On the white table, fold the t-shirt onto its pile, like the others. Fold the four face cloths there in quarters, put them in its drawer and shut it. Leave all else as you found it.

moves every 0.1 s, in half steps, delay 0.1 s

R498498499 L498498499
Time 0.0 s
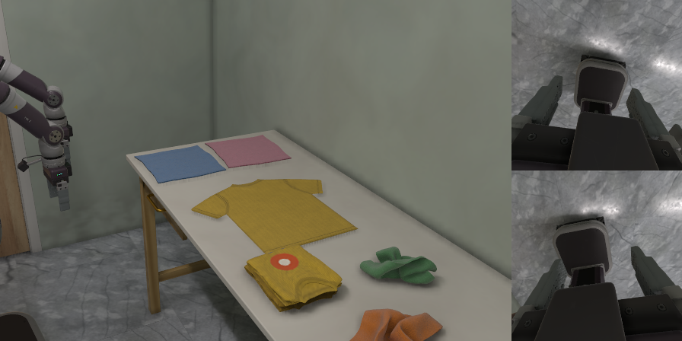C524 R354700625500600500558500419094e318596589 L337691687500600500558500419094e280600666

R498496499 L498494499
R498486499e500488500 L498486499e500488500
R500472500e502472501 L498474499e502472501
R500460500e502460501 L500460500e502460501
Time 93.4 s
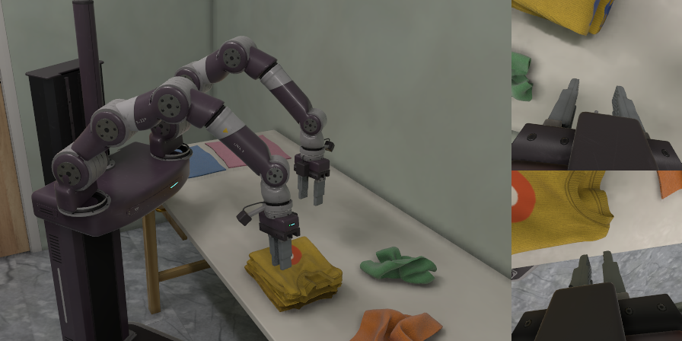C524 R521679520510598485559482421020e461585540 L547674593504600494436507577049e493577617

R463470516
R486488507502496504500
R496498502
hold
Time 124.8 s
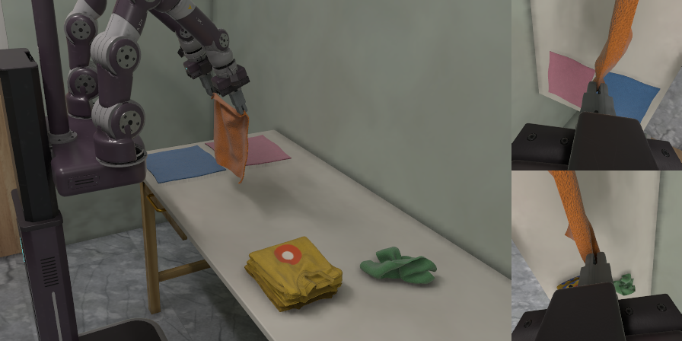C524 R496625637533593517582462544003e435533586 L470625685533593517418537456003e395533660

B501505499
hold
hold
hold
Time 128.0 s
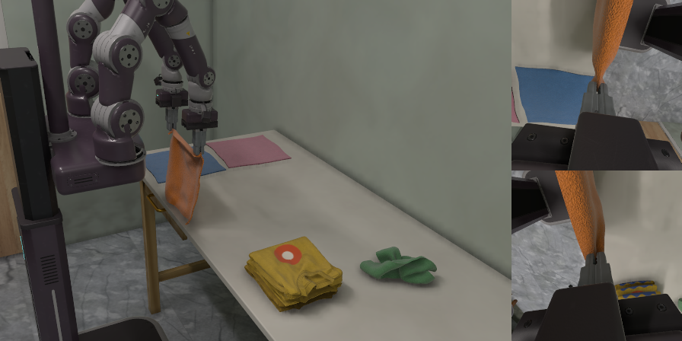C524 R465653621495600498589506546003e440537595 L438653671495600497412494453003e403537664

R540528519 L538528522504500497500
R542532520500500496500 L540530523
R542532520 L542532523502500496500
R543534521502500496500 L543532525
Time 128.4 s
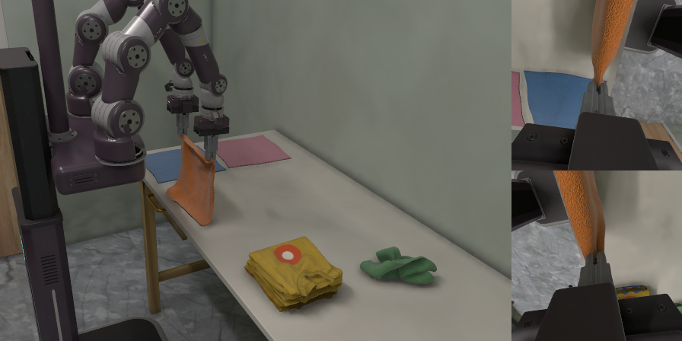C524 R473660626496600498589505546003e448542602 L447660676496600498412495453003e412543667

R547534523502500496500 L543534525502500496500
R547536523 L545536526
R547538523500500496500 L545538526502500496500
R547538523 L545538526
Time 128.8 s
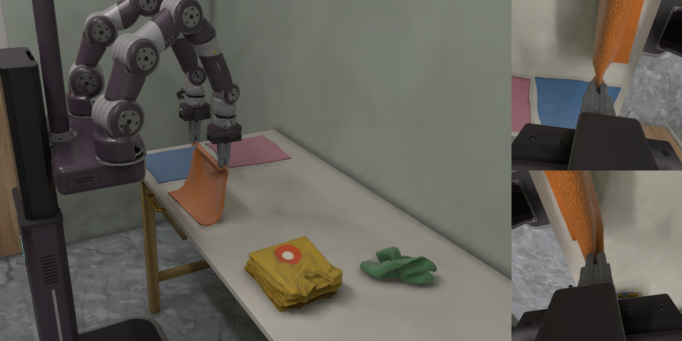C524 R484668631497600498589504546003e458552609 L458668681497600498412496453003e424552672

R549538524502500496500 L547536527504500497500
R549536524 L547536527
R548536521502500496500 L547536527502500496500
R548536521 L545536526
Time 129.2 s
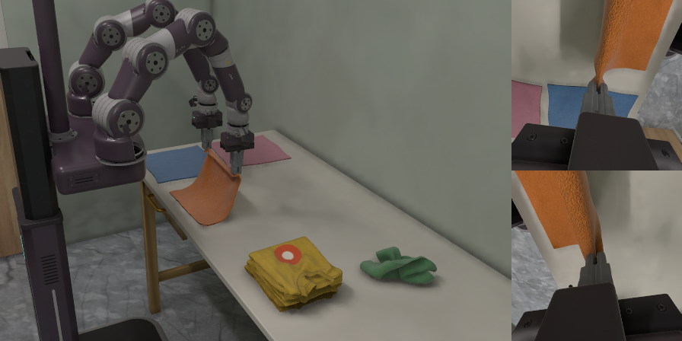C524 R494677637498600499589502546003e466561613 L468677687498600499412498453003e432561676

R547536523 L545536526
R545534522 L543534525
R543532521 L543532525
R542532520500500496500 L540532523504500497500
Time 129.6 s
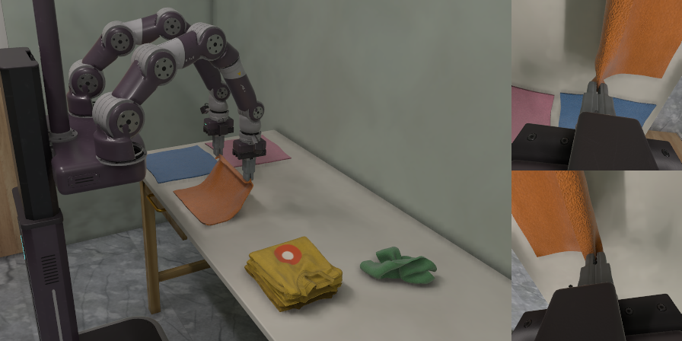C524 R504684642498600500589502546003e472571616 L477684692498600499412498453003e439571679

R540530519 L538530522
R538528518 L536526521
R535526514 L534524521
R534522513 L531524519
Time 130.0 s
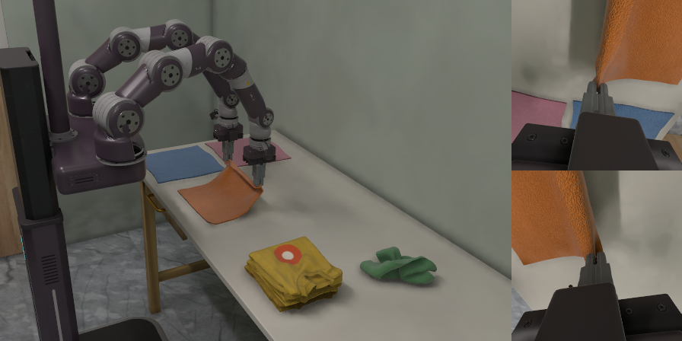C524 R510690645499600500589501546003e475577618 L484690695499600500412499453003e442577681

R527520512 L526520516501500498500
R517512507 L515510510
L504502505
hold
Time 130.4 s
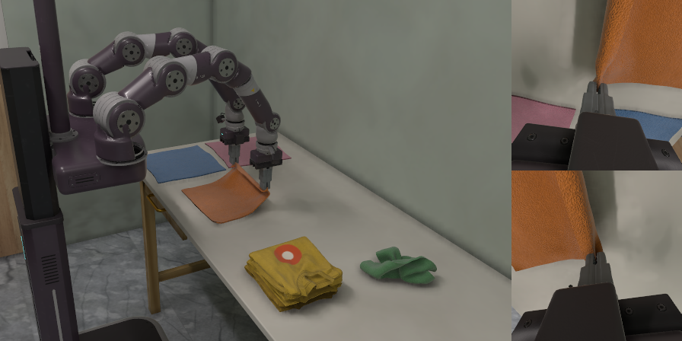C524 R515693648500600500589500546003e478584620 L489693698500600500412500453003e445584682

hold
R491490491 L488490496
R481484485 L479484489
R474480481 L470480484
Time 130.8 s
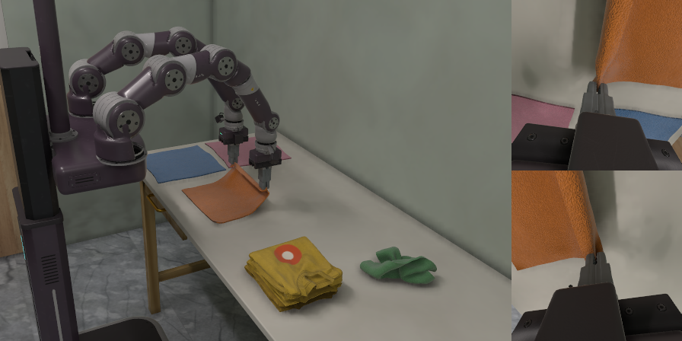C524 R513692647500600500589500546003e477581619 L487692697500600500412500453003e444581682

R468480479500498500500 L466480482
R465486477 L463484480500500500500
R461492475 L459490478
R458500473 L454498476
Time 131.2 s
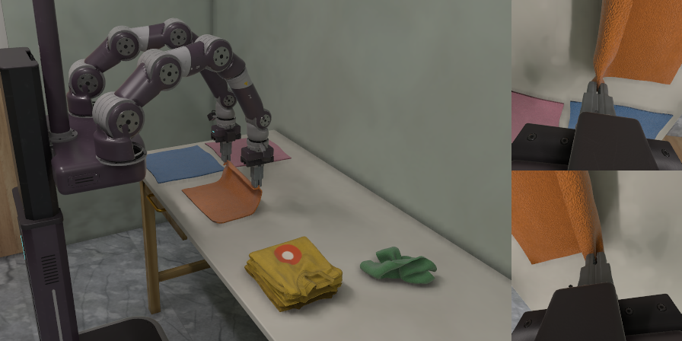C524 R507689643500600501588500547003e475576618 L480689693500600500412500453003e441576680

R456506472 L452504475
R456514472 L452512475
R454520471 L452518475
R456524472498498499500 L454522476500498500500
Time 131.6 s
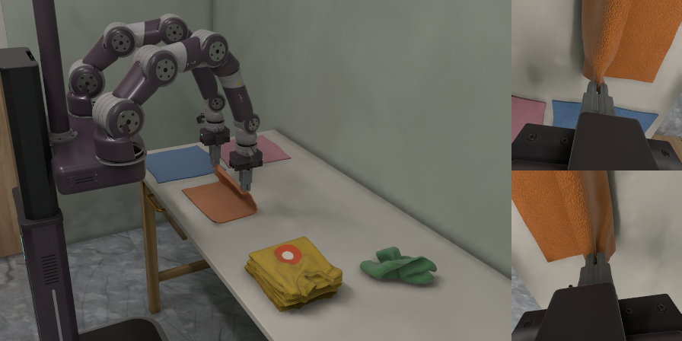C524 R497692637500600501588500547003e472573617 L470692687500600500412500453003e439573678

R459528474 L456526477
R463532476 L459530478
R467534478 L463534480
R468536479 L466536482
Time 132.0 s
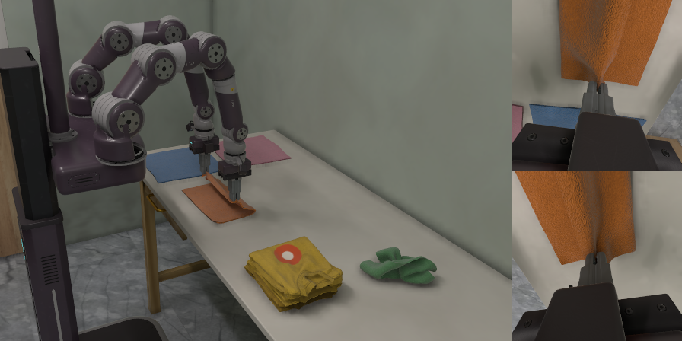C524 R490698633500600500588500548003e471574618 L463697683500600500412500452003e439574676

R474536481 L470536484
R476534485 L474534486
R476534485 L474534489500498500500
R480530487500498500500 L478530490
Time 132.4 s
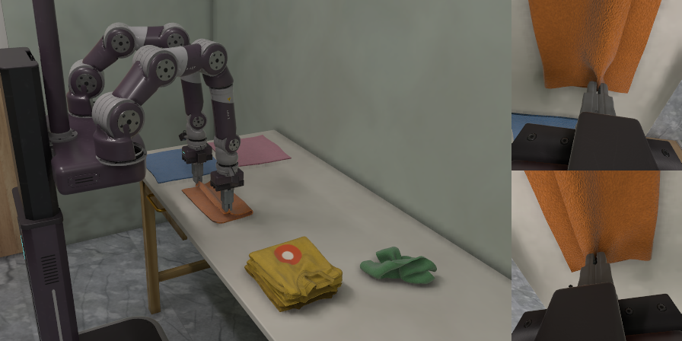C524 R484705630500600500588500548003e471580619 L457705679500600500412500452003e440579675

R483526489 L481526492
R491516491 L488516496
hold
hold
